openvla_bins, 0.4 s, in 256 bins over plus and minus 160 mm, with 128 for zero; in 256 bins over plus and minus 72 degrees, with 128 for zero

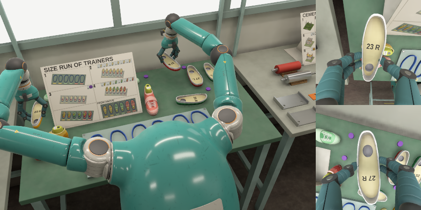R 49 -245 1545, -8 61 79, 84 -38 38, 46, tips 0 -32 145, 12 30 146, -12 32 147. L -522 45 1246, 5 81 59, 96 -19 18, 36, tips 0 33 145, 12 -20 146, -12 -20 146. Base. Camera 1015, -2 -74 -67

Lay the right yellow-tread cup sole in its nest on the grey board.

128 128 128 128 128 128 62 128 128 128 128 128 128 128 128 128 128 128 128 128 128 128 43 128 128 128 128 128 128 128 128 128 124 84 133
